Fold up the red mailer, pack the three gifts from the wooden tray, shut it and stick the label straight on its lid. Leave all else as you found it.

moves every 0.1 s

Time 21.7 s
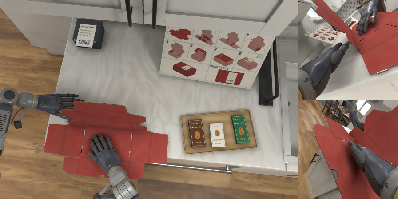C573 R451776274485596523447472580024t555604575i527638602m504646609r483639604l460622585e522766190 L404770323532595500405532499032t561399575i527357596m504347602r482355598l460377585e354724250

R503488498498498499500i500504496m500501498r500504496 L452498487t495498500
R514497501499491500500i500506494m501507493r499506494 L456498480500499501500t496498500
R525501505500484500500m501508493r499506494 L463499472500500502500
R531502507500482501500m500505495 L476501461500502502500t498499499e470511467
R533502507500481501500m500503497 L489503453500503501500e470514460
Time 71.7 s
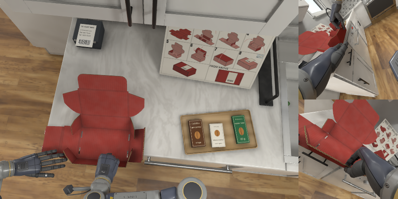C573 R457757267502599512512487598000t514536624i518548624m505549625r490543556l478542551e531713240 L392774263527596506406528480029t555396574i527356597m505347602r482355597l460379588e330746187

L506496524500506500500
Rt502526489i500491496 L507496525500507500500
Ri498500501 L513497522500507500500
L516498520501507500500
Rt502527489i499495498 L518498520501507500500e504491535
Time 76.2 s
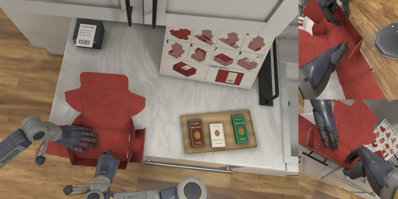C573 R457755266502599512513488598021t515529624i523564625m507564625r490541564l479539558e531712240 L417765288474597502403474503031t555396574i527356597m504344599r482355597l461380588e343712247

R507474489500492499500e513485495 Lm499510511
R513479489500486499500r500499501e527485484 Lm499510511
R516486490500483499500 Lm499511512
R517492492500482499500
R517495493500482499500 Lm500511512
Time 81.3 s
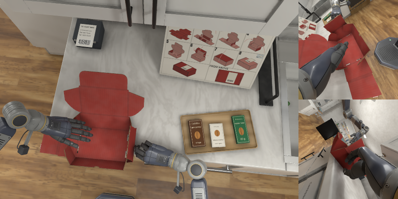C573 R491758280450572547417444497020t515529624i523564625m506564625r490540566l478539559e550746186 L415744290487598487401487500029t555396574i527356597m504348603r482355597l461379588e342706248

Rm500501500 L494495503490493488500
L495496502491493488500
L496498501491493488500l500501500
L496500501491493488500
L496502502491493487500l499498497e498514494
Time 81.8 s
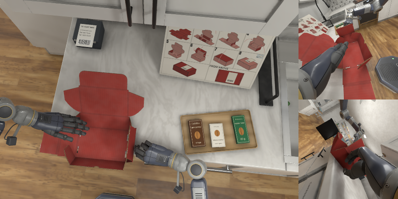C573 R491758280450572547417444497020t515529624i523564625m506564625r490540566l478539559e550746186 L414743291513594469401509487030t555396574i527356597m504347602r482355597l461382591e340714244

L498503501490493487500l499496495e499514494
L499506501490493488500
L500508501491493488500
L501510500491493488500
L501512500491493488500
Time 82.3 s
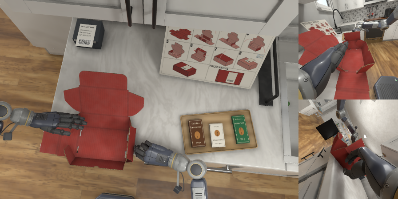C573 R491758280450572547417444497020t515529624i523564625m506564625r490540566l478539559e550746186 L415747291539581456409528471030t555396574i527356597m504347602r482355597l460380589e340725240

L502513500491493487500
L502514499491494488500
L501513496495496493500
L501511493
L501510492500499500500
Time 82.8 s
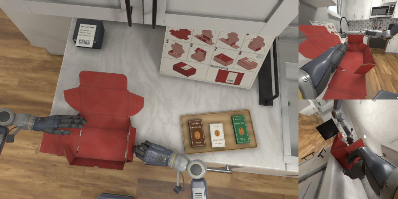C573 R491758280450572547417444497020t515529624i523564625m506564625r490540566l478539559e550746186 L416753290553570452416537460030t555396574i527356597m504347602r482355597l461379588e342735234

L500510491
L498510490503502501500l499498497e497503494
L497508489507504501500l499498496e496501495
L497507488508505501500
L498505488508506501500l500501500
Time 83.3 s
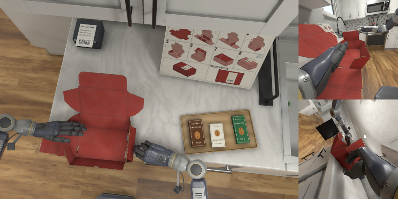C573 R491758280450572547417444497020t515529624i523564625m506564625r490540566l478539559e550746186 L415758285550575456413539469030t555396574i527356597m504347602r482355597l460379588e340738230

L499503492505504500500l500498497
L499500496502501500500
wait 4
L500500499
L499500499
hold
Ll500501501
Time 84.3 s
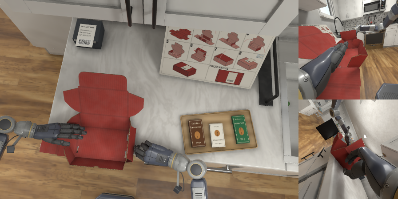C573 R491758280450572547417444497020t515529624i523564625m506564625r490540566l478539559e550746186 L414759283549576458413540472030t555396574i527356597m504347602r482355597l461380589e340739229

Ll499498497
hold
R506490497499500499500t500491500i500509500m500510500 L500495500
R517472495497501497500t500483500i500517500m500518500e515480500 L499487503499501499500
R519460494494502495500t500484500e523467503 L498482505497502498500
R509456495490502492500e525456511 L497483508495502498500
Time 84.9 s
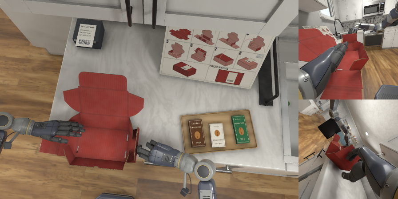C573 R498746278455578542414449503051t515514624i523580625m506581625r490540566l478539559e556738186 L414754285549574454413541472030t555396574i527356597m504347602r482355597l460379588e340736232

R498457497488502489500i500503500e522450519 L497485510493502497500
R490460499487503488500e517446524 L496486511493503497500l500498497
R480465501487502488500e510448529 L496488511494503497500
R468472502488500489500e501450537 L497492512495502496500
R458481504489499490500e492453543 L498499511497500496500
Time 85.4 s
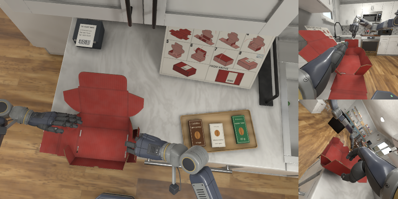C573 R488728278475594522405471514055t515512624i523581625m506582625r490540566l478539559e563709200 L413747292552565444415543471030t555396574i527356597m504347602r482355597l461380588e345731240

R451489506490498491500 L500508508500499496500
R448493507490498491500 L502514505503498497500
R447494507491498492500e468470549 L503517505504497497500
R449500506492498492500e464475545 L502513504
R453511506493498491500e462483540
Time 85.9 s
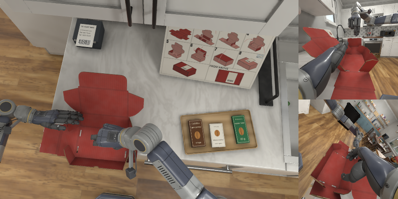C573 R460726282491600504401491514055t515512624i523581625m506582625r490540566l478539559e549691226 L414754295557564448418548470030t555396574i527356597m504347602r482355597l461380588e348734242

R463525505495498492500e467494531
R477538502498499494500e478507520
R490546501500500496500e489516511 L501499498
R496548499e495521506
R499545499500500500500
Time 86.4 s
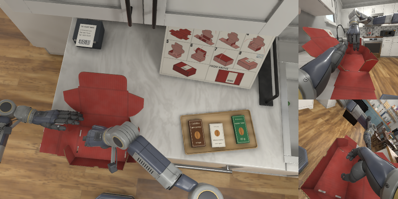C573 R451749284500600500401500513055t515512624i523581625m506582625r490540566l478539559e539694236 L414754295557564448418548470030t555396574i527356597m504347602r482355597l461380588e348734241

R500540498
R500535499
R500529499e499514500
R501523499
R501518499
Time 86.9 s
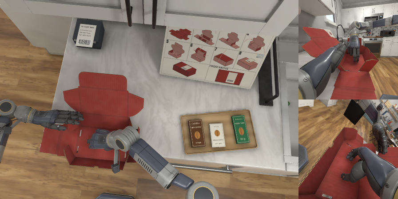C573 R451765284500600500401500513056t515511624i523581625m506582625r490540566l478539559e538704237 L414754295557564448418548470030t555396574i527356597m504347602r482355597l461379588e348734241

R501512499
R502511498
Rm500500501
R502511499
Rt500502501i501501501
Rt500503501m500501501
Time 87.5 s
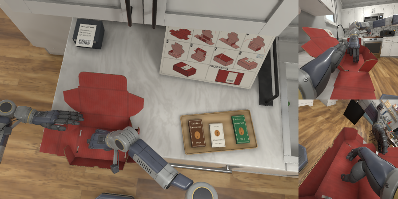C573 R451765284500600500401500513056t515510624i524581625m506581625r490540566l478539559e538705237 L414754295557564448418548470030t555396574i527356597m504347602r482355597l461379588e349734242

hold
Rt500504500 L501499501
Ri500502500
Rm499502501
Rt500504500i500503500 Ll500501501
Rt500504500 Ll499498497
L500501500
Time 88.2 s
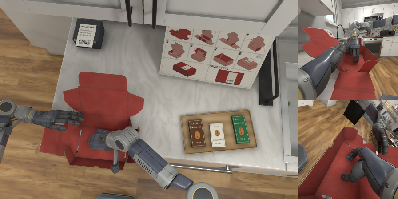C573 R451765284500600500401500513056t515511624i523581625m506582625r490540566l478539559e538705237 L414754295557564449418548470030t555396574i527356597m504347602r482355597l461380589e349734242

Rt500505500 L500506497500500499500
Ri501503500 L499511492
L499513490501499499500
L499513491l500498497e496507490
L499510490502501501500e496503493
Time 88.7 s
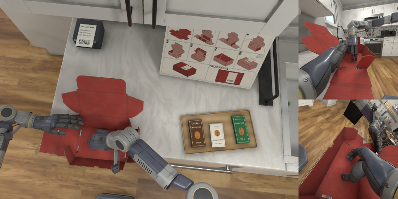C573 R451765284500600500401500513057t515511624i524583625m506582625r490540566l478539559e538705237 L413759292559564451419551470030t555396574i527356597m504347602r482355597l462376584e347738238

L500508489503503502500l499503503e496502494
Rt500506500i500501500 L501508489504503503500l497501501
L502507489503503504500l497504503
L502507489503503504500l496502500
Rt501506501 L501507490503503504500l496504503
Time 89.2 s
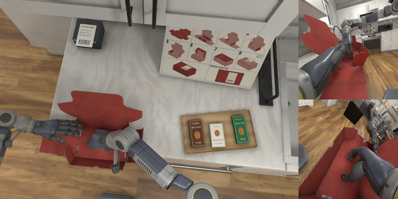C573 R451765284500600500401500513057t515511624i524583625m506582625r490540566l478539559e538705237 L413760287555572457417552480030t555396574i527356597m504347602r482355597l462375584e344739234

Rm500502502 Ll495503501
Ri500500501 L501506498498502502500l495505503
Ri500499500 Ll495502500
R502512499t501504500i500499500m500501501 Ll495503500
Rt501508499i499496499m500497499r500500499l501501499 Ll496502499
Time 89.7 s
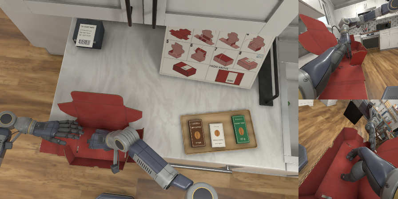C573 R451765284500600500401500513056t515511625i524582625m506581625r490540566l478539559e538705237 L413761286554573457416551482030t555396574i527356597m504347602r482355597l458376582e344740233

Rt501514499i499494500m500494499r500500497l501500497 L501502499l498502501
Rt501516498i499493500m500493499 L501502499l499502503
Rt501514499i500494500m500496500r500500497l501500497
Rt501510499i500495500m500501500r500500497l501500497 Ll500503504
Rt500505500i500497500m500503501 Ll501503505
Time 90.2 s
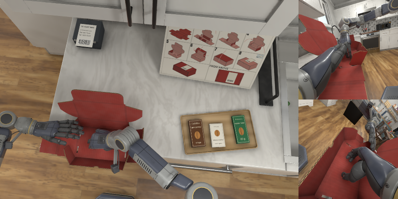C573 R451765284500600500401500513048t515516624i524581625m506576625r490540561l479539555e538705237 L413761286554573457416551482030t555396574i527356597m504347602r482355597l458376581e344739233

Rt500501500i500498500m500504500r500500497l500501498
Rt500500501r500501499 L501504496500501502500l501504505
Rt500499500i500499500m500503500l500501500 L501505492502501503500l500504506
Rr499501502l500500502 L501506490504501504500l500506507
Rt500499500 L500508491504501504500
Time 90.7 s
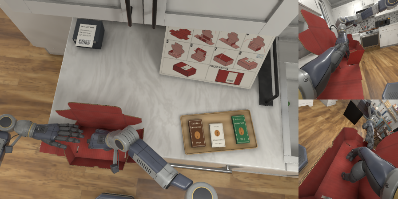C573 R450765284500600500401500513051t515515624i524581625m506579625r490541561l479540555e537705237 L413762283551577462415550486030t555396574i527356597m504347602r482355597l460377584e342741230

Rt500499501m500502501r500500503l500499503 L500509491504501504500l499504505
L499509491504501504500l499504505
Rt500498501r500500502 L500507494502501503500
Rl500500501 Ll499505505
L500505498498500502500
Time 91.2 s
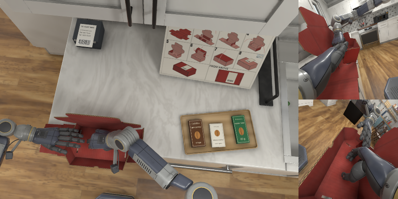C573 R450765284500600500401500513050t515515624i524581625m506580625r490541564l478539557e537705237 L412764280549581467413549490030t555396574i527356597m504347602r482355597l460377584e341742227

Rr500500501 Ll499505505
hold
Rl501500501 Ll499505506
hold
Ri500501500e501517497
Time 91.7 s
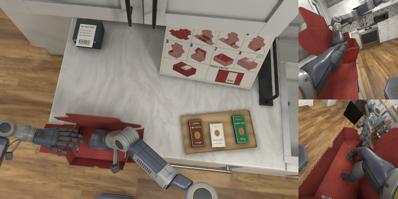C573 R450765284500600500401500513050t515515624i524581625m506580625r490541565l479539558e537705237 L412764280549581467413549490030t555396574i527356597m504347602r482355597l460377584e341742226

Re501531494
Re499540492
Re496542491
Re493542490 Ll498505505
Re490541490
